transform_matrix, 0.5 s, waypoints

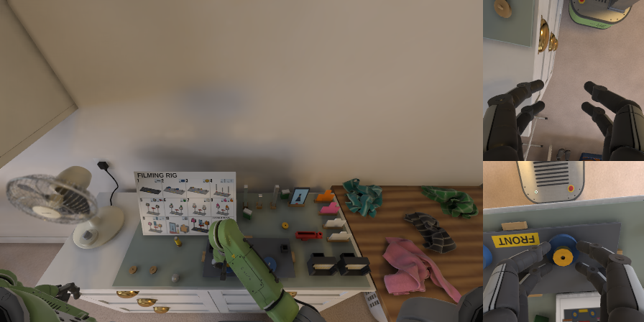R 353 52 52, 0 1 -100, 6 100 1, 37, tips 18 -26 147, 18 27 147, -18 26 147, -18 -26 147. L 196 550 103, 0 0 -100, -99 -16 0, 59, tips 18 38 146, 18 -37 147, -18 -37 147, -18 37 147. Base. Camera 114 2 834, 72 0 -70, 0 -100 0
right matrix: -0.998 0.059 0.004 0.353 0.059 0.998 0.005 0.052 -0.004 0.005 -1.000 0.052; gripper: 0.037; thumb: 0.018 -0.026 0.147; index: 0.018 0.027 0.147; middle: -0.018 0.026 0.147; ring: -0.018 -0.026 0.147
left matrix: 0.164 -0.986 -0.001 0.196 -0.986 -0.164 -0.005 0.550 0.004 0.002 -1.000 0.103; gripper: 0.059; thumb: 0.018 0.038 0.146; index: 0.018 -0.037 0.147; middle: -0.018 -0.037 0.147; ring: -0.018 0.037 0.147
base: 0.000 0.000 0.000

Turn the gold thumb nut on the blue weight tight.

right matrix: -0.494 -0.869 0.004 0.354 -0.869 0.494 0.006 0.059 -0.007 -0.001 -1.000 0.053; gripper: 0.036; index: 0.018 0.026 0.146; middle: -0.018 0.026 0.146; ring: -0.018 -0.026 0.146
left matrix: 0.155 -0.988 0.000 0.195 -0.988 -0.155 -0.004 0.550 0.003 0.001 -1.000 0.103; gripper: 0.058; middle: -0.018 -0.038 0.147; ring: -0.018 0.038 0.147
